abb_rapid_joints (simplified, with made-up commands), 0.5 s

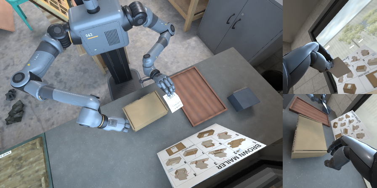R joints 74 58 -70 102 93 -50 -9, 604 -49 955, 1 0 -100, 41 91 0, 27, tips 17 25 123, 26 69 124, 6 69 125, -15 69 121. L joints -9 49 -21 141 117 60 -95, 533 251 1010, 92 27 -30, -29 -9 -95, 0, tips 17 -40 122, 24 -52 124, 6 -54 123, -13 -49 120. Torso joints 621. Base. Camera 770 68 1690, -38 5 -92, 30 95 -7
T_ROB_R: MoveAbsJ [73.7,57.9,-69.7,102.2,93.3,-50.1,-8.5], v10, fine, tool0;
T_ROB_R: g_MoveTo 27.3;
T_ROB_R: Set_thumb [16.5,25.1,123.5];
T_ROB_R: Set_index [25.5,68.7,124.3];
T_ROB_R: Set_middle [5.6,69.1,124.7];
T_ROB_R: Set_ring [-14.6,69.2,121.3];
T_ROB_L: MoveAbsJ [-9.1,49.1,-20.7,140.9,117.3,60.3,-94.9], v10, fine, tool0;
T_ROB_L: g_MoveTo 0.0;
T_ROB_L: Set_thumb [16.8,-40.0,122.4];
T_ROB_L: Set_index [23.9,-51.9,124.5];
T_ROB_L: Set_middle [5.6,-53.8,123.3];
T_ROB_L: Set_ring [-12.8,-49.3,120.2];
Set_torso [620.7];
Set_base [0.0,0.0,0.0];

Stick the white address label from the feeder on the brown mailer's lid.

T_ROB_R: MoveAbsJ [73.7,57.9,-69.7,102.2,93.4,-50.1,-8.6], v10, fine, tool0;
T_ROB_R: g_MoveTo 27.6;
T_ROB_R: Set_thumb [16.6,24.7,123.5];
T_ROB_R: Set_index [25.1,68.9,124.3];
T_ROB_R: Set_middle [5.6,69.3,124.8];
T_ROB_R: Set_ring [-15.0,69.1,121.3];
T_ROB_L: MoveAbsJ [-1.2,34.7,-37.7,139.8,111.4,65.9,-106.1], v300, fine, tool0;
T_ROB_L: Set_thumb [18.0,-47.7,119.7];
T_ROB_L: Set_index [23.2,-45.1,122.2];
T_ROB_L: Set_middle [5.6,-50.2,121.5];
T_ROB_L: Set_ring [-12.6,-49.3,120.2];
